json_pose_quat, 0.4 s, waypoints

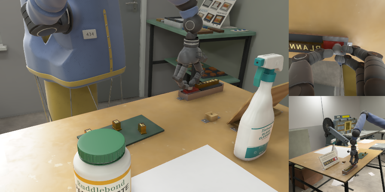R 602 128 48, 0 4 -100, -23 -97 -4, 11, tips 0 -21 159, 15 21 161, -15 4 158. Base. Camera 1165 -745 456, -62 67 -41, 72 69 2
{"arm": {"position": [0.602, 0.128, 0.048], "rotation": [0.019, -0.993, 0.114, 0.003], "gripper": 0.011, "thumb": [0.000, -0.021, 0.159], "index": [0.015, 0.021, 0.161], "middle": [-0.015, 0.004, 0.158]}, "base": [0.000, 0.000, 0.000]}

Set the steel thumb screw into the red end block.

{"arm": {"position": [0.609, 0.132, 0.049], "rotation": [0.026, -0.866, 0.499, 0.012], "gripper": 0.000, "thumb": [0.000, -0.017, 0.156], "index": [0.015, 0.014, 0.158], "middle": [-0.015, 0.005, 0.159]}}
